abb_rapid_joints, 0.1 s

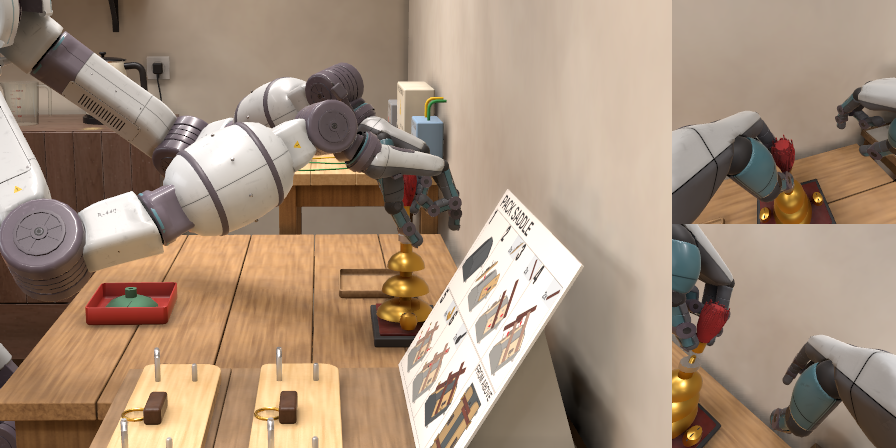R joints 50 39 -14 100 33 -58 13, 843 -354 226, 34 4 -94, 93 10 34, 28, tips 21 25 153, 22 92 155, 8 54 93. L joints 73 6 -47 85 26 -73 55, 827 -186 231, -2 -40 -91, -100 6 -1, 0, tips 22 -44 152, 24 -74 154, 9 -56 78. Torso joints 466. Base. Camera 492 -1942 590, 12 97 -22, 99 -12 0
T_ROB_R: MoveAbsJ [50.2,38.6,-14.0,99.6,33.1,-57.6,13.3], vmax, fine, tool0;
T_ROB_R: g_MoveTo 27.5;
T_ROB_R: Set_thumb [21.0,24.8,153.5];
T_ROB_R: Set_index [21.8,91.6,155.0];
T_ROB_R: Set_middle [8.3,54.0,93.0];
T_ROB_L: MoveAbsJ [73.0,6.3,-46.8,85.5,26.4,-72.8,55.2], vmax, fine, tool0;
T_ROB_L: g_MoveTo 0.1;
T_ROB_L: Set_thumb [21.9,-44.4,152.3];
T_ROB_L: Set_index [24.0,-73.8,153.9];
T_ROB_L: Set_middle [8.7,-56.0,78.5];
Set_torso [465.9];
Set_base [0.0,0.0,0.0];

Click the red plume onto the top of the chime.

T_ROB_R: g_MoveTo 28.1;
T_ROB_R: Set_thumb [21.1,24.2,153.4];
T_ROB_R: Set_index [21.5,91.7,155.0];
T_ROB_R: Set_middle [8.2,54.1,92.4];
T_ROB_L: MoveAbsJ [72.7,6.4,-46.8,85.3,26.3,-72.4,55.0], vmax, fine, tool0;
T_ROB_L: g_MoveTo 0.0;
T_ROB_L: Set_thumb [25.4,-64.4,145.2];
T_ROB_L: Set_index [27.0,-54.8,147.0];
T_ROB_L: Set_middle [8.7,-56.1,78.5];
